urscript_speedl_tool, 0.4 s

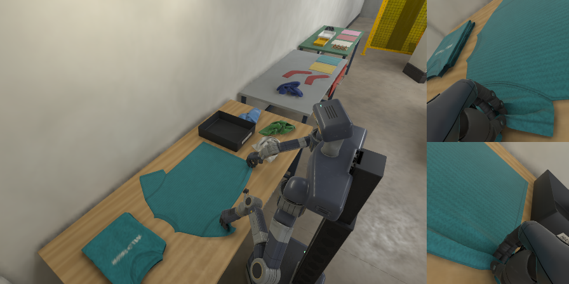R 257 1172 1138, -1 100 1, -82 -1 57, 0, tips 14 44 122, 16 59 125, 4 58 124, -12 55 122, -28 56 109. L 74 1172 713, -2 100 0, 100 2 -5, 0, tips 18 -47 121, 25 -59 125, 4 -56 124, -12 -53 122, -28 -55 109. Base. Camera 1987, 0 64 77, 100 0 0

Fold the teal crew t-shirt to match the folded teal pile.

speedl(in_tool([-0.002, 0.003, -0.002, 0.00, 0.00, 0.00]), a=5) # right
rq_move(255) # right
set_thumb([0.001, 0.002, -0.002]) # right
set_index([0.000, -0.003, -0.001]) # right
set_middle([0.001, -0.004, 0.000]) # right
set_ring([0.000, 0.000, 0.000]) # right
set_little([-0.001, -0.004, 0.000]) # right
speedl(in_tool([0.001, -0.002, -0.010, -0.01, -0.01, 0.02]), a=5) # left
rq_move(255) # left
set_thumb([0.000, -0.003, -0.003]) # left
set_index([0.000, 0.004, -0.002]) # left
set_middle([0.000, 0.000, 0.000]) # left
set_ring([0.000, 0.000, 0.000]) # left
set_little([0.000, 0.004, 0.000]) # left
set_base([0.000, 0.000, 0.000])
